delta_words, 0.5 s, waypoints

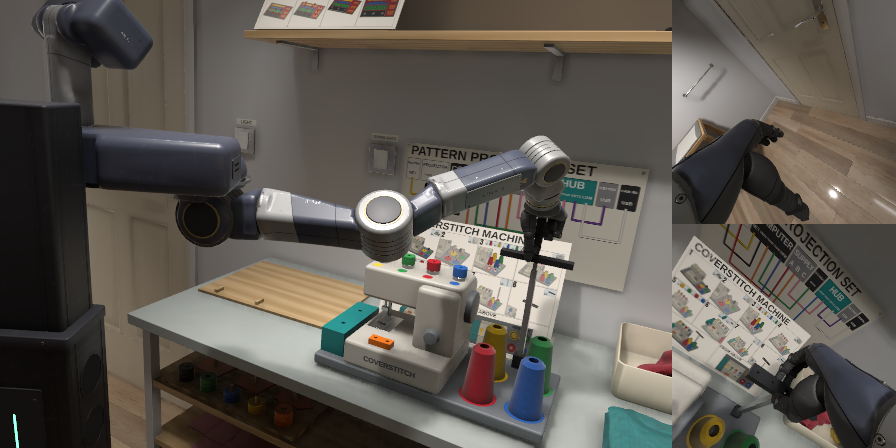R 415 294 986, 5 100 5, 49 -7 87, 17, tips 16 31 124, 24 63 125, 7 63 125, -10 43 56, -22 42 51. L -676 328 1277, 0 100 0, 49 0 -87, 96, tips 15 12 123, 21 -106 124, 4 -106 125, -13 -107 122, -28 -104 102. Base. Camera 579, 2 25 97, 100 -6 0

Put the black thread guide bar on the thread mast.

R down 12 tipaway 0 close 15t501518494i499492498m499492497r500499500l500500500 L right 0 B500500500
